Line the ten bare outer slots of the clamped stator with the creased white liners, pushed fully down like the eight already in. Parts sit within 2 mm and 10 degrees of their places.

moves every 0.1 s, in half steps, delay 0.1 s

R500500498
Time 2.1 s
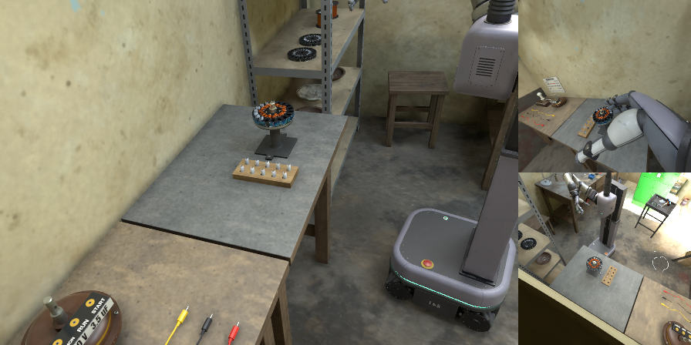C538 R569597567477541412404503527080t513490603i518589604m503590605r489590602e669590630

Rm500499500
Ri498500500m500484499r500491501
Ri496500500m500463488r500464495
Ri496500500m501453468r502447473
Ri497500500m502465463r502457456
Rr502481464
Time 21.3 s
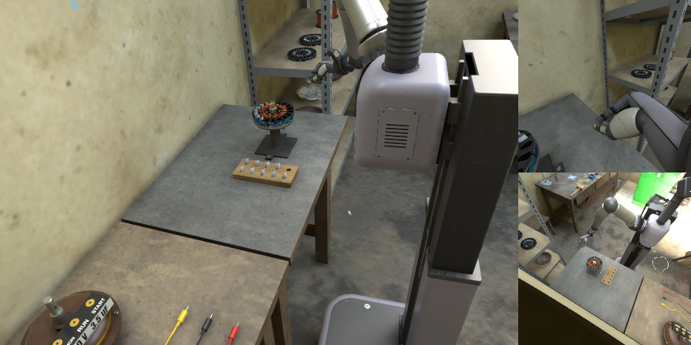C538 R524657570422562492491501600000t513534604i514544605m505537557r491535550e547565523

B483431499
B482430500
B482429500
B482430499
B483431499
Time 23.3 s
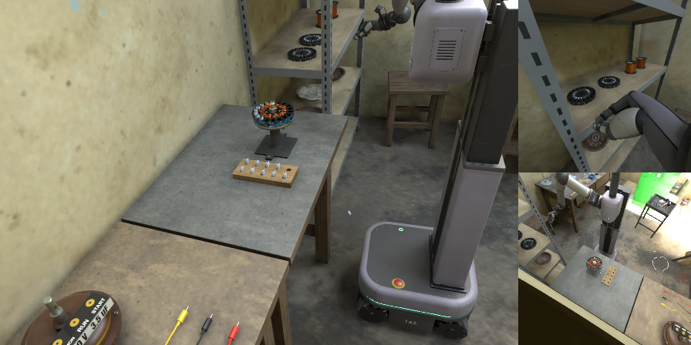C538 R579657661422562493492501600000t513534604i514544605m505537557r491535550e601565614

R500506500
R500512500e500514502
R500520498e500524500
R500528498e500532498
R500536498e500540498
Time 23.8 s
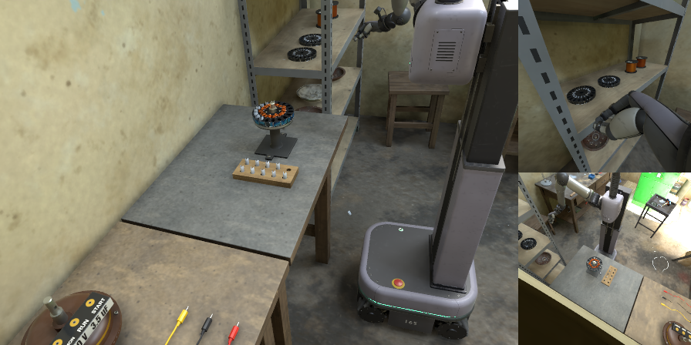C538 R579659661422562493492501600000t513534604i514544605m505537557r491535550e601567614

R500544498e500548500
R500552498e500554502
R500560498e503560506
R500564498e503564508
R500562498e503562506
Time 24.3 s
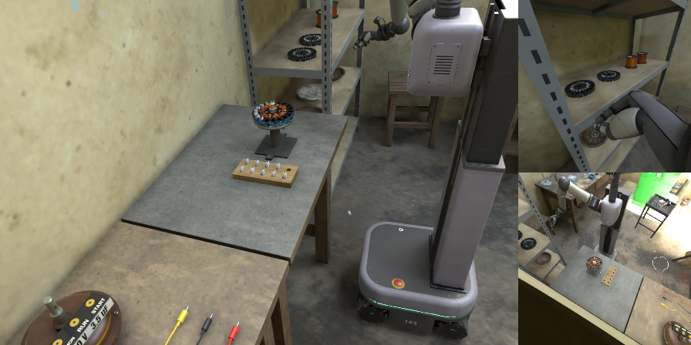C538 R580669660422562493492501600000t513534604i514544605m505537557r491535550e601577614

R500556498e500558502
R500552498e500554500
R500550498e500554500
R500552498e500554500
R498554498e500556500
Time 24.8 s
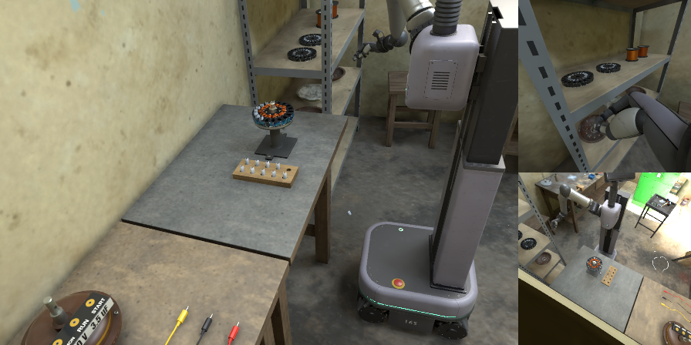C538 R580681660422562493492501600000t513534604i514544605m505537557r491535550e602589615

R498554498e500558500
R500556498e502558502
R500554498e502556500
R500554498e500558502
R500552500e500556500
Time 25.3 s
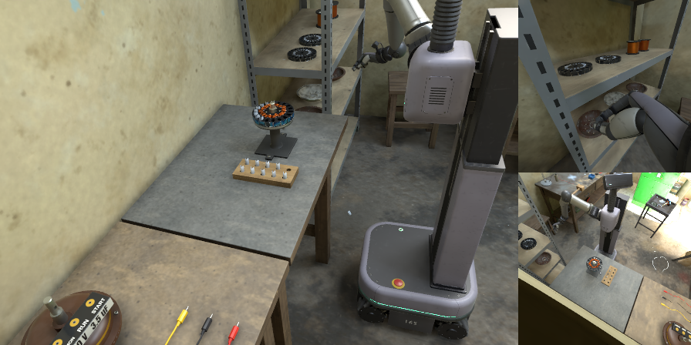C538 R579693660422562493492501600000t513534604i514544605m505537557r491535550e602600615

R500552498e500554500
R500550498e500554500
R500550498e500552500
R500550498e500552500
R500550498e500554500
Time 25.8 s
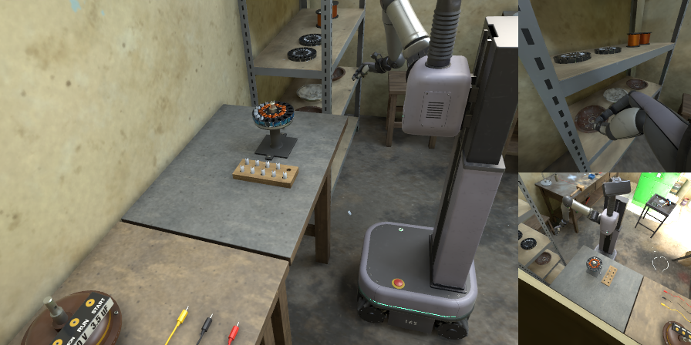C538 R579704660422562493492501600000t513534604i514544605m505537557r491535550e602611615

R500554498e500556502
R500554498e500556502
R500554500e500556502
R500550500e500554500
R500552498e502554500
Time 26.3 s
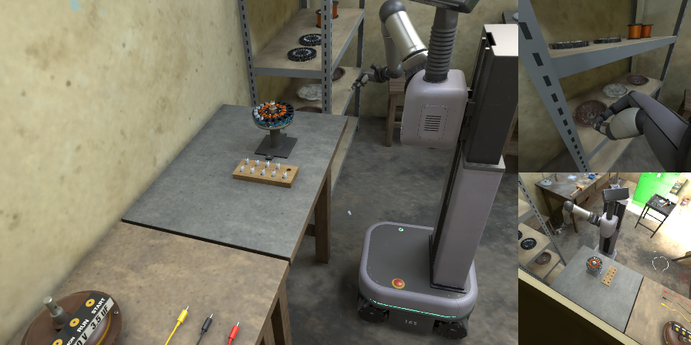C538 R579715660422562493492501600000t513534604i514544605m505537557r491535550e602623615

R500552498e500554500
R500554498e500556502
R500552498e500554500
R498552498e500554500
R500552498e500554500
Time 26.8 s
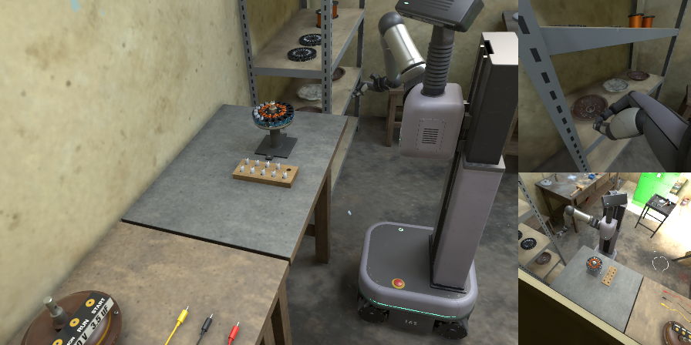C538 R580727660422562493492501600000t513534604i514544605m505537557r491535550e602634615

R500552498e500554500
R500554500e500556502
R500552500e500554500
R500552500e500554500
R500552498e500554500
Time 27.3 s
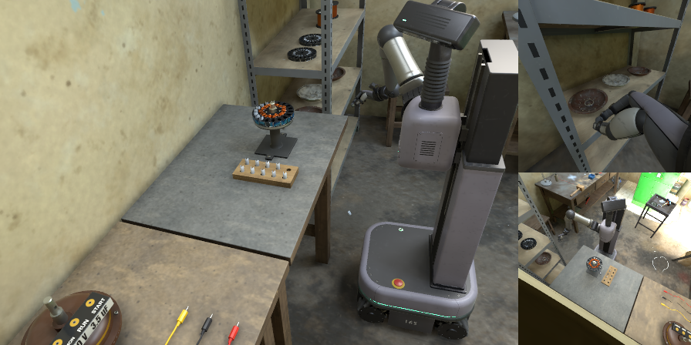C538 R579738661422562493492501600000t513534604i514544605m505537557r491535550e602645615

R500550498e500552500
R500550498e500552500
R500550498e500552500
R500550498e500552500
R500546498e500548498
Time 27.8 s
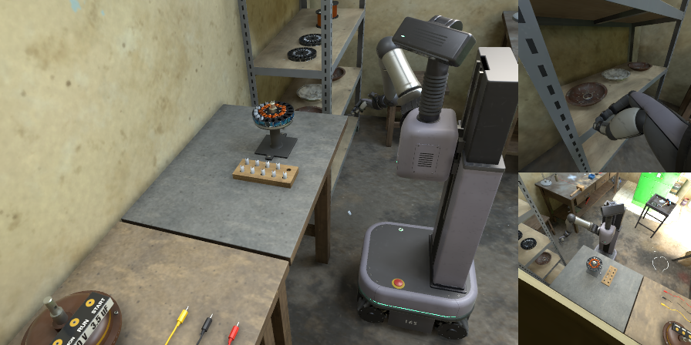C538 R580749660422562493492501600000t513534604i514544605m505537557r491535550e602656615

R498538500e499544494
R498530500e499536494
R500520500e500526496
R500512498
hold
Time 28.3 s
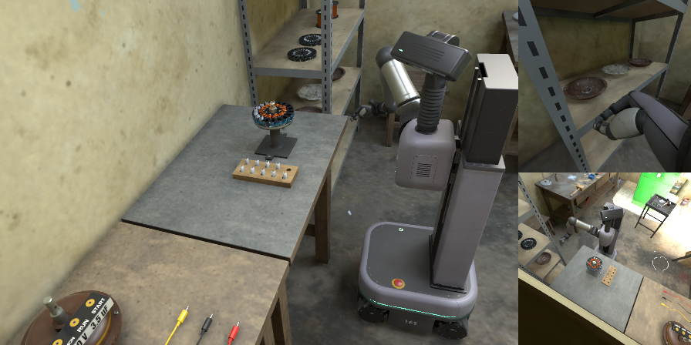C538 R579757661422562493492501600000t513534604i514544605m505537557r491535550e601664614

hold
hold
hold
hold
R500506500e500508500
R500514500e500518500
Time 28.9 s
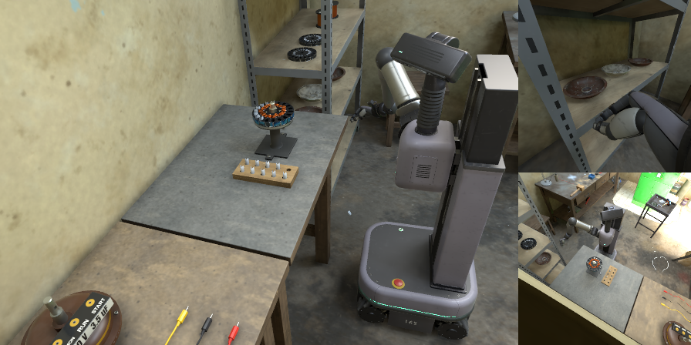C538 R579757660422562493492501600000t513534604i514544605m505537557r491535550e601665614

R500528498e500530500
R500540498e500542500
R500552498e502554504
R500564498e503564508
R500564500e503564508
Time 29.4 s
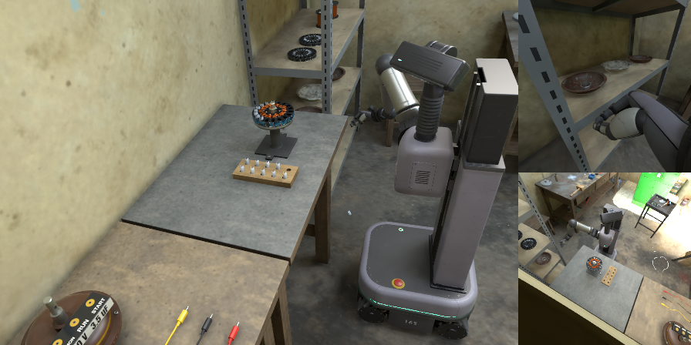C538 R579765660422562493492501600000t513534604i514544605m505537557r491535550e601671614

R500560500t500504499i500496498e503560506
R500552500e500554502
R500548498i501497499e500550500
R500550498t501503499e500552500
R500552498e500554500
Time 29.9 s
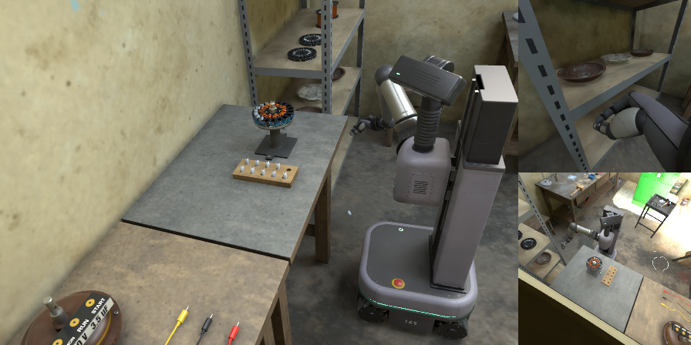C538 R579777660422562493492501600000t512535604i514544605m505537557r491535550e602683615

R500552498e500554500
R500550500e500552498
R500554500t500503499e500556500
R500554500e500558500
R500556498e500558500
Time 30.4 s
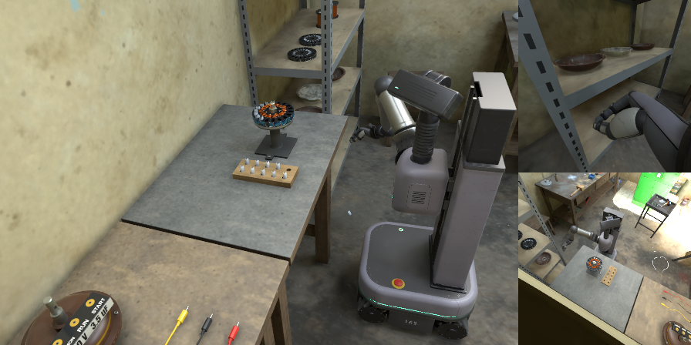C538 R579788660422562493492501600000t513535604i514544605m505537557r491535550e602694615

R500556498e500558500
R500556498e500558500
R500556500e500558502
R500552500e500554500
R500552500e500554500
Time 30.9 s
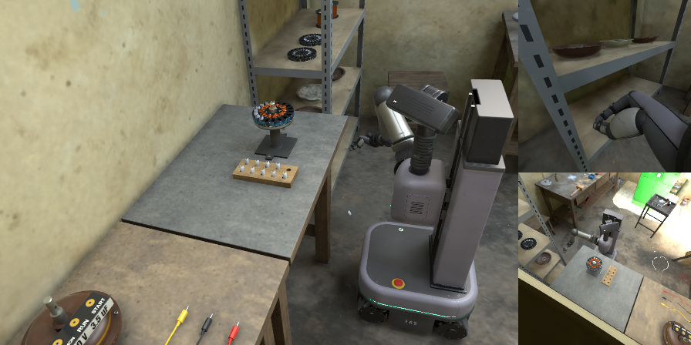C538 R579800660422562493492501600000t513535604i514544605m505537557r491535550e602706615

R500550498e500552498
R500542498e497548494
R500530498e497536494
hold
R498506500
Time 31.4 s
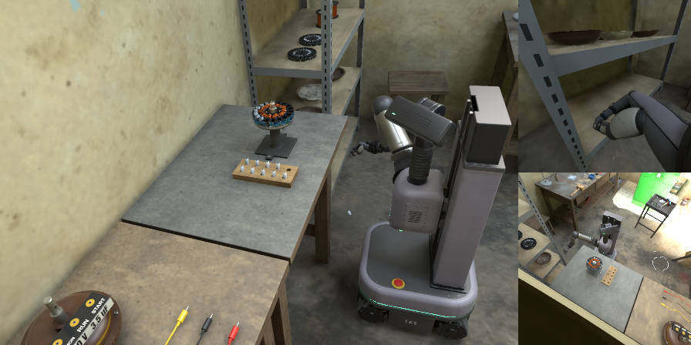C538 R580809660422562493492501600000t513535604i514544605m505537557r491535550e601716614

hold
hold
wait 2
R517502488
R530504478500500498500
R530504478e490506501
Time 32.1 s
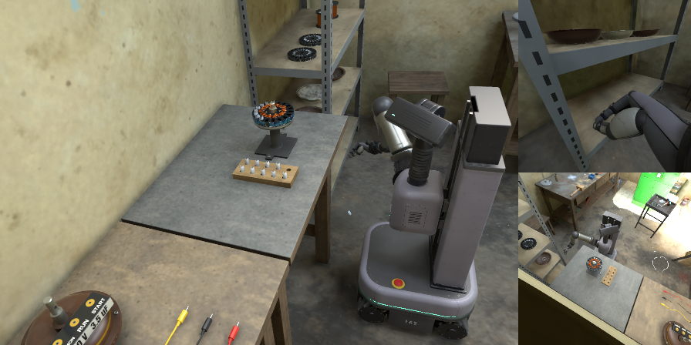C538 R580810660422562493491501600000t513535604i514544605m505537557r491535550e601717614

Re472512499
Re457518497
R524506481503500494500t500500499i500500499m500500501r500500501
R558514457506500483500t500491501i499509501m500500503r500499503
R591530431515504472500t500481501i498518501m500500505r500499504
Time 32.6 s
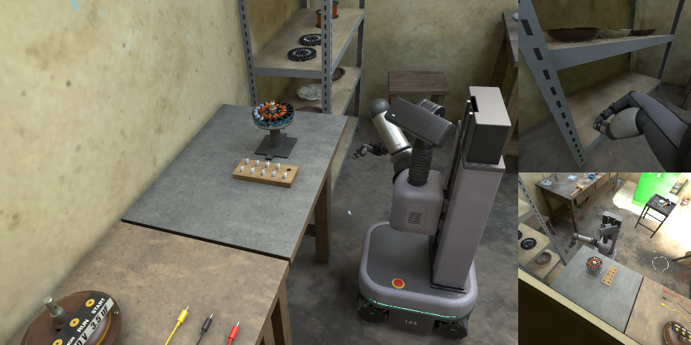C538 R584811657423563493492501600000t513535604i514544605m505537557r491535550e597719614

R609546415524506465500t500480500i498519500r500499504e501538524
R603572412534508462500
R585598416542506461500t500494500m500500501
R551622432543504457500t500498500
R517640454541500451500
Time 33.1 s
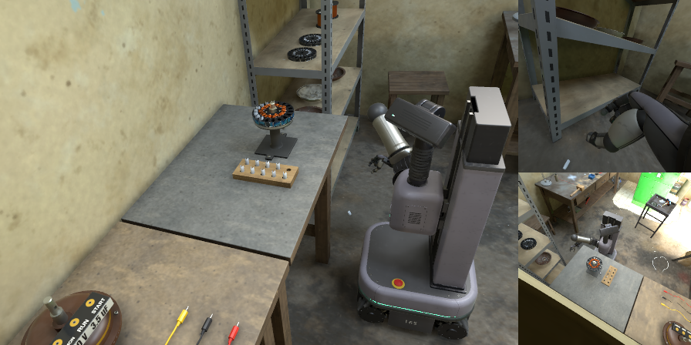C538 R604822642439579508494485599024t512514604i512564605m505537562r492534555e599729620

R480644480530498442500
R450642502515498434500e553578522
R430634518500502426500e525560511
R415624530487508421500e491548505
R408616537479514420500e435554495
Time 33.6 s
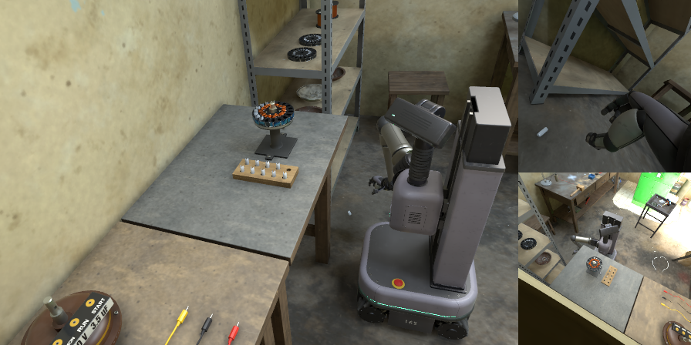C538 R602852638475594525484471594024t512514604i512565605m505537562r492534555e612749628

R404614539477518422500
R403616533480518430500
R408616527483516440500
R421608517489512453500
R441596511494508466500
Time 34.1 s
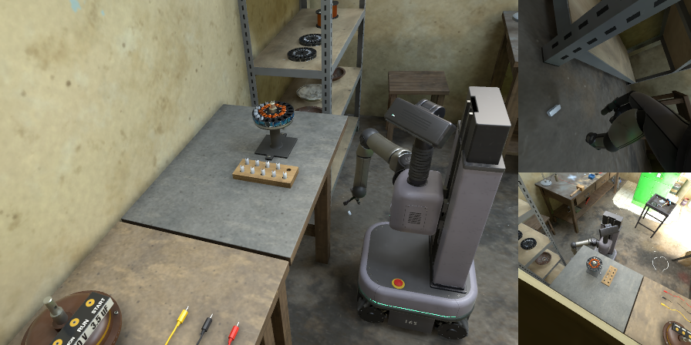C538 R586877647530595513485492598024t512514604i512565605m505537562r492534555e589763622

R460576507499504478500
R478554504501502488500
R490532503
R496516502
hold
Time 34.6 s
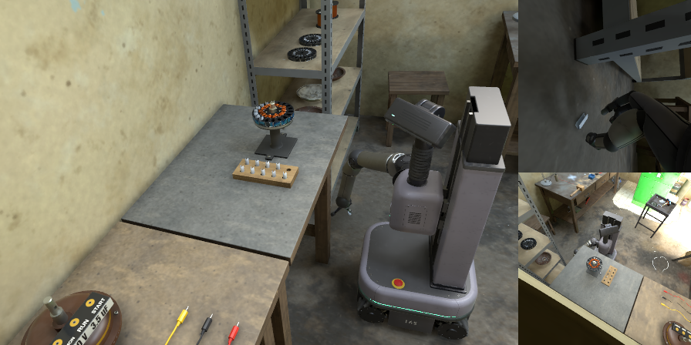C538 R578892648546588509487497599024t512514604i512565605m505537562r492534555e578781612

hold
hold
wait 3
R502496504
hold
hold
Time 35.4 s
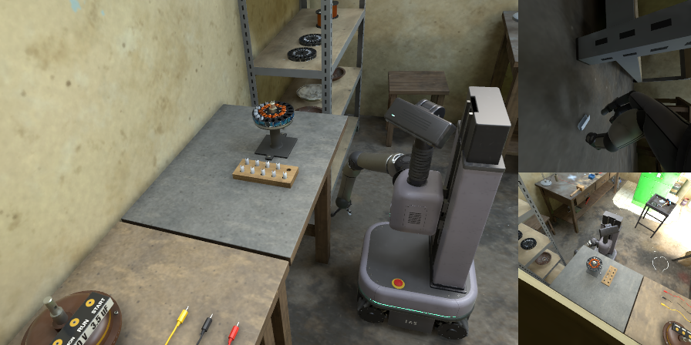C538 R578893649546588509487496599024t512514604i512565605m505537562r492534555e578782611

hold
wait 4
R500508500
R500518498
R500526498
R498528498
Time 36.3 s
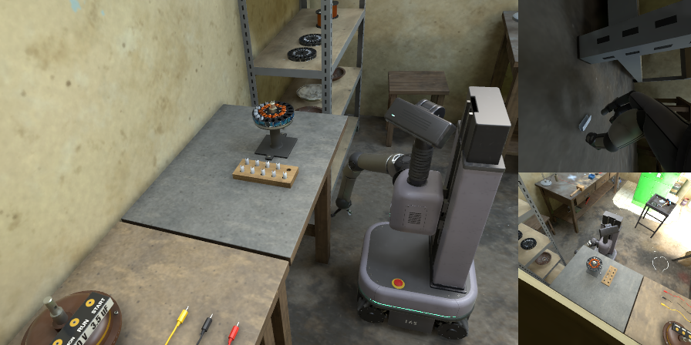C538 R578894649546588509487496599024t512514604i512565605m505537562r492534555e579783611

R500524500
R500520500
R500514500
R500510500
hold
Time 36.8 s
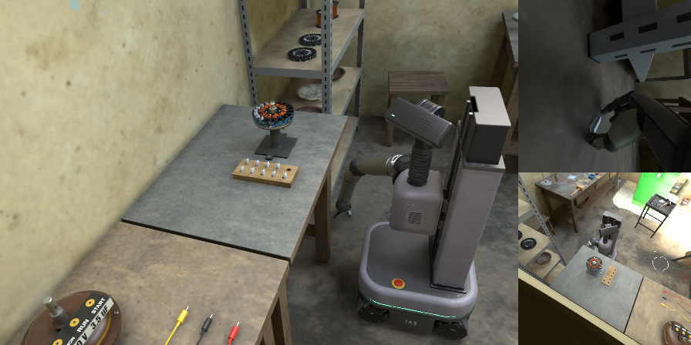C538 R578899649546588509487496599024t512514604i512565605m505537562r492534555e579789608

R502504500
hold
Rt502504500i500496500
Rt502505500i500495500
Ri500495500
Ri500495500
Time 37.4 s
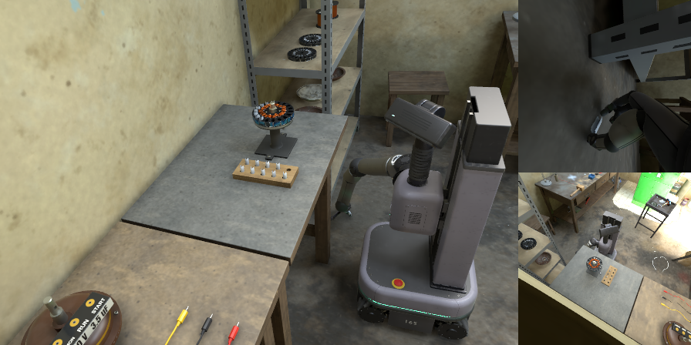C538 R577899649546589509487497599022t510514604i512561605m505537562r492534555e579789608

Ri500495500
Rt502505500i500495500
Rt502500500i500495500
Ri500495500
Ri501494500
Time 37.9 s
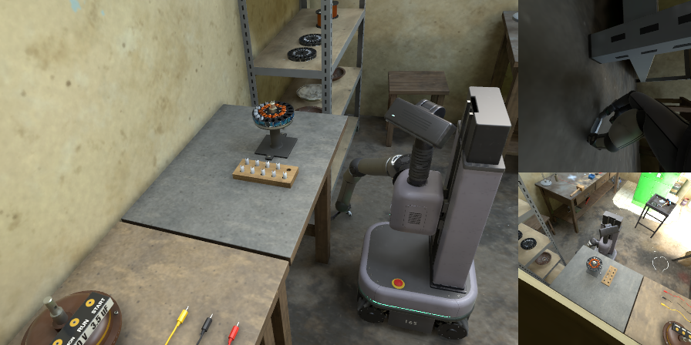C538 R577899649546589509487497599019t510514604i512556606m505537562r492534555e579789608

Ri501494500
Ri501493500
R504504498500500498500i501492499
Ri501490499
Ri501490498
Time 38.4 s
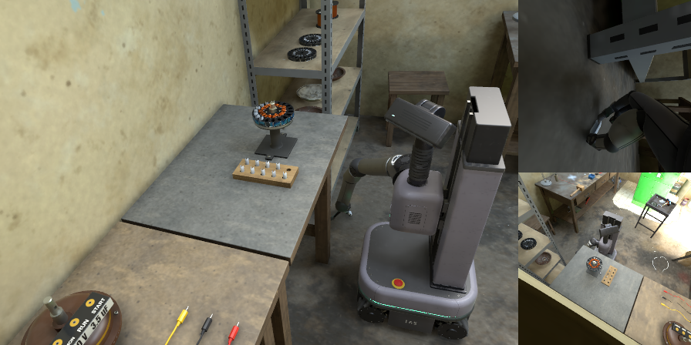C538 R577899649546588510487496599018t511513604i513552607m505537562r492534555e579789608

Rt501504500i501492498
Rt502509499i502488496m500500498r500500498
Rm500500497
Rr500500497
Rt501504500m500500497
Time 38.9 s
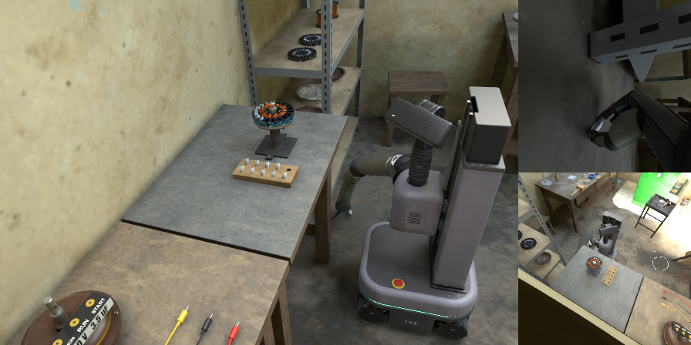C538 R577899649546588510487496599009t512519604i514546606m505537560r492534554e579789608

Rt501503500r500500498
Ri501492498m500500497r500501498
Rt501502500
Rt501503500
R504500498t501502500i501498499
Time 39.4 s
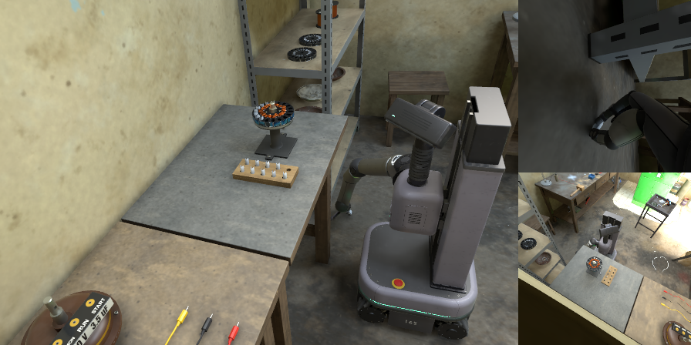C538 R577899649546588509487496599005t512522604i514542605m505537556r492534551e579789608

R504494498t501498501i499507501m500500502r500500502
R504486498t501494501i499518501m500500505r500499504
R502480500t500492501i498521501m500500505r500499505
R500476502500502500500i499516499m500500504
R500480502500508500500
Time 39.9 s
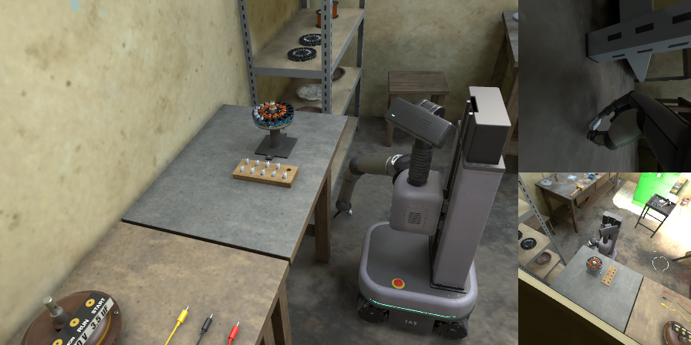C538 R578897649546588509487497599019t513517605i513559606m505537561r492534555e579787609

R504484504500518500500
R507490505498528500500i500501500
R509494507498536500500
R509500509496538500500
R507504507496536500500
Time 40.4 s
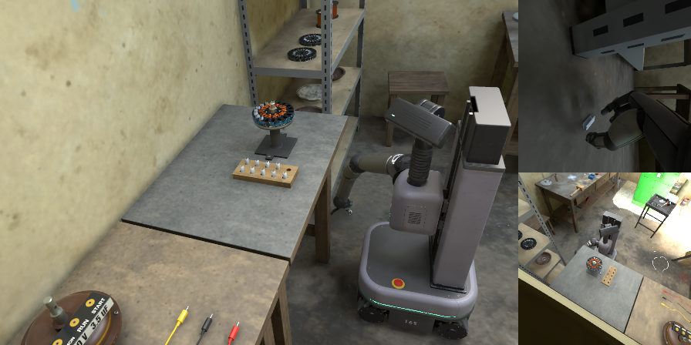C538 R579895650547588501503497600023t512514605i513564605m505537562r492534556e580786610

R507508507498530500500
R505510506500520500500
R502512502
R502512500500504500500
R500510500
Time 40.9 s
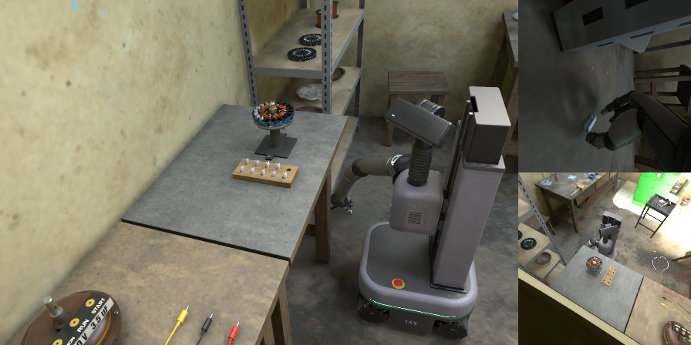C538 R580897651546588492520499598023t512514605i513564605m505537562r492534556e582791609

R500506500
hold
R500500500
hold
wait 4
R500500500496500500500
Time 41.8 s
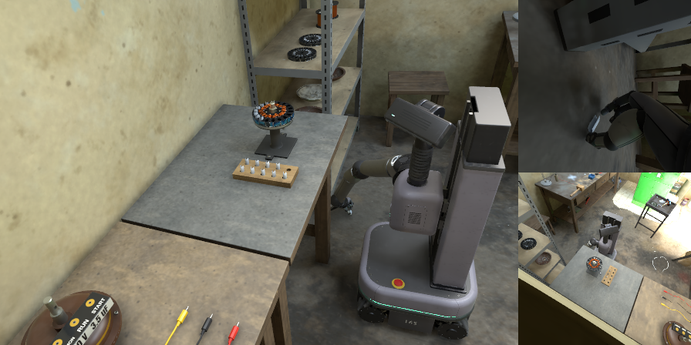C538 R580898651546588491520499598023t512514605i513564605m505537562r492534556e582793608

R500502500494500501500t500505500i500497501
R500502500494500501500t500506500i500496501
Rt500506500i500495500
R498500500t500505500i500493500
Rt500505500i500492500
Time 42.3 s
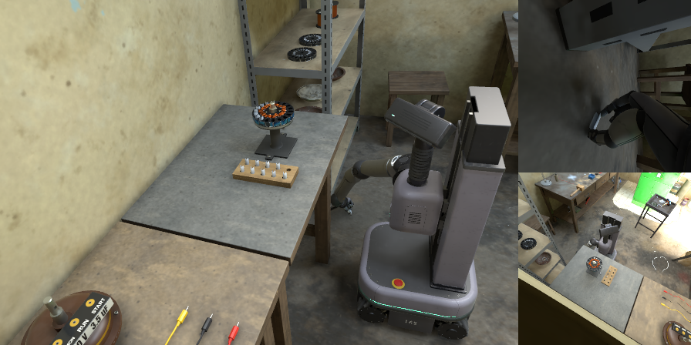C538 R580899651546588489520502598016t512520605i513561606m505537562r492534556e583793608

Rt500505500
Rt500504499i501493498r500500499
Rt501507498i502490497m500500498r500500498
Rt500506498m500500497r500500497
Rt500505499
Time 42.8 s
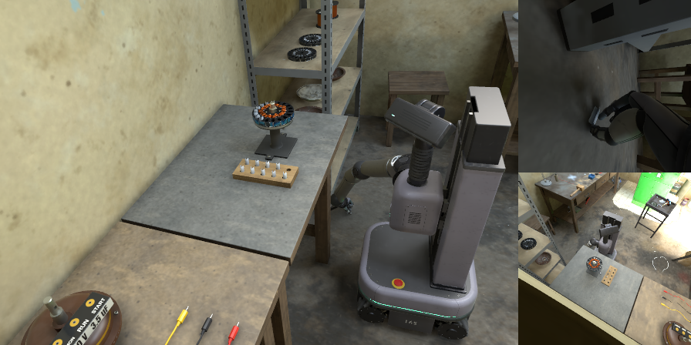C538 R580899650546588489520502598003t513528604i513550604m505537561r492534554e583793608

Ri500498500m500500497r500500498
Rt500501500m500500497r500500498
Rt500498502i499503502m500500503r500500503
Rt500500502i500500502
Rt500502501i500499501
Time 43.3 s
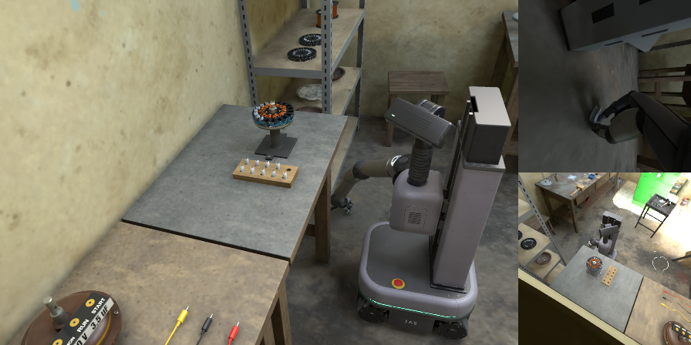C538 R580899650546588489520502598000t513530604i514548604m506536560r492533554e583793608

Rt500505500i500497501
Rt500506500i500496500
Rt500503500
Rt500507498i501494498m500500499r500500499
Rt500508497i501492497m500500497r500500497
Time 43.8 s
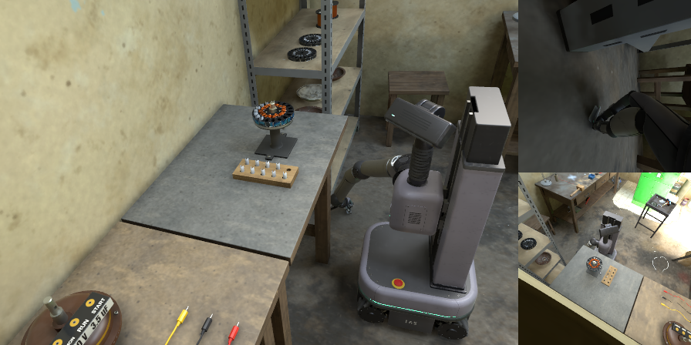C538 R580899651546588489520502598000t513535605i514544606m505537561r492534555e583793608

Rt500506498i501494498
Rm500500497
Rm500500498r500501498
R500498498500498500500t501502499i501496499m500500499
R502496500500496500500t500493500i499506500m500500502r500500501
R502494502500492500500t500482500i499516500m500500504r500499503
R500494504502488500500t500480500i499519499m500500504r500499504
R500494504502484500500m500500502
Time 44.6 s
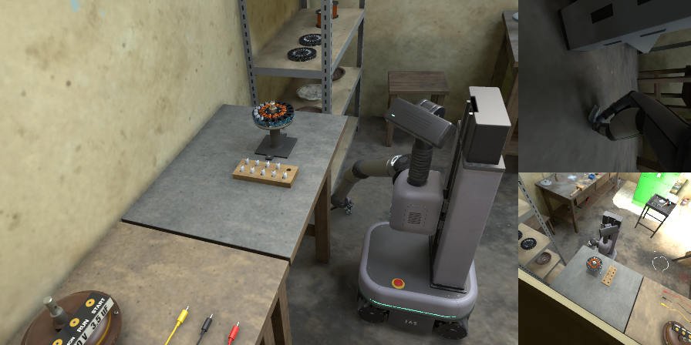C538 R580899651546588490518502598001t513529605i513550606m506537560r492534553e583792608

R501496506504482500500m500500501
R501496506504482500500
R500496504504484500500
R500496504504486500500
R500496502502488500500
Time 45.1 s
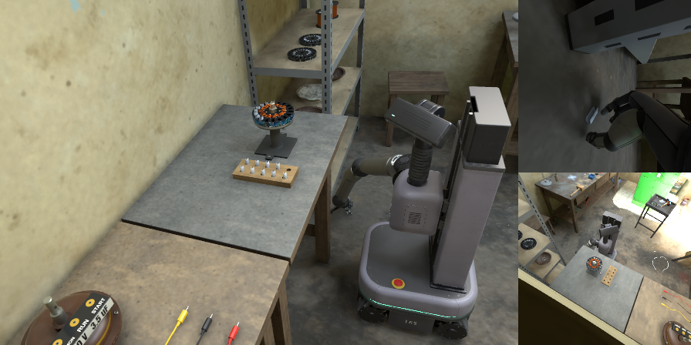C538 R580898652547588497507500600023t513515604i513564605m506537562r492533556e582790609

hold
hold
R500498502
hold
R496498500
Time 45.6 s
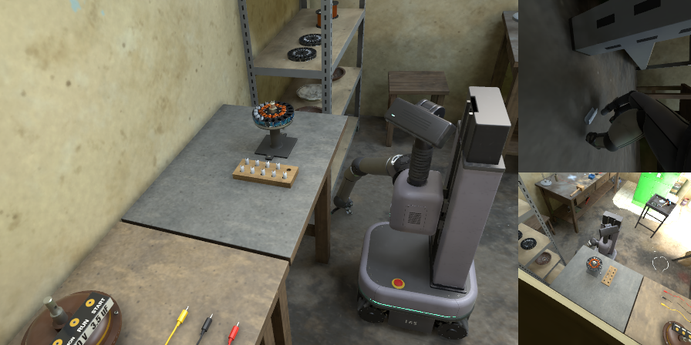C538 R580898652547588500501499600023t513514604i513564605m506537562r492533556e582789610

R492500499
R486500500
R482502500
R482502500
R484502500
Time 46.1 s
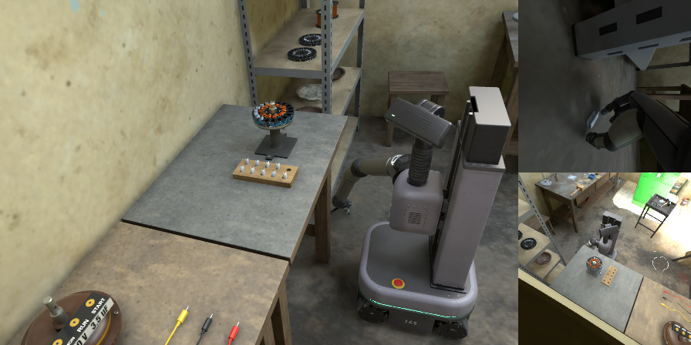C538 R578898652547588500501499600023t513514604i513564605m506537562r492533556e581790609

hold
R494500501
hold
R498498500
hold
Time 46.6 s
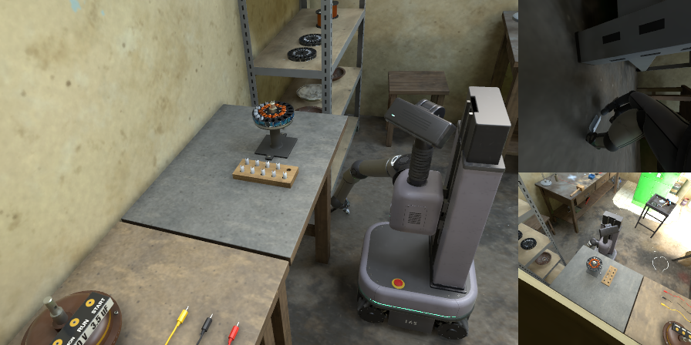C538 R576899653547588500501499600023t513514604i513564605m506537562r492533556e581792607

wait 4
R500502500
R500504500
R500504500
hold
hold
hold
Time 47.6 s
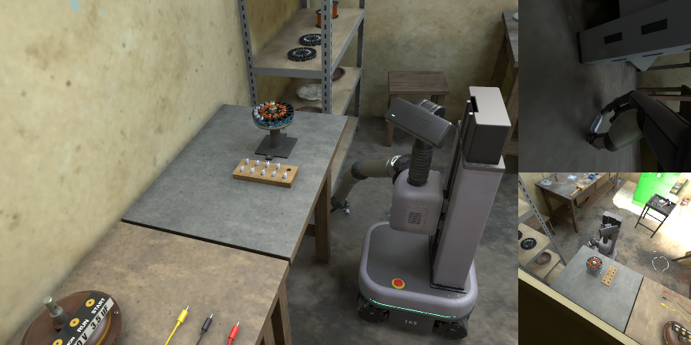C538 R576899653547588500501499600023t512514604i513564605m506537562r492533556e581793607

Rt501506500i500496500
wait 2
Rt501505500i500496500
Rt501505500
Rt501506500i500496500
Ri500496500
